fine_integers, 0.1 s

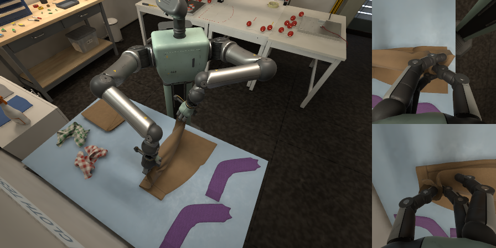R 596 -266 937, -1 -18 -98, -77 63 -10, 0, tips 0 -1 140, 23 49 147, 0 13 150, -23 50 147. L 356 -48 1030, -24 -28 -93, -68 73 -4, 0, tips 0 3 141, 23 14 139, 0 -12 150, -23 6 142. Base. Camera 996 -150 1824, -59 12 -80, 19 98 0
59558,-26565,93661,12991,-27536,2338,0,0,-112,13950,2303,4938,14682,0,1289,14980,-2303,4958,14690,35613,-4785,102980,10092,-26129,2473,0,0,283,14067,2303,1410,13940,0,-1214,14952,-2303,631,14208,0,0,0

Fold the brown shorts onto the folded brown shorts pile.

58032,-28271,94564,12983,-27514,2323,0,0,1527,12841,2303,4958,14706,0,-1306,13787,-2303,4960,14696,34468,-6167,104330,10077,-25736,2688,0,0,-1418,12917,2303,1425,13903,0,1236,13800,-2303,1125,13928,-10,-15,-1
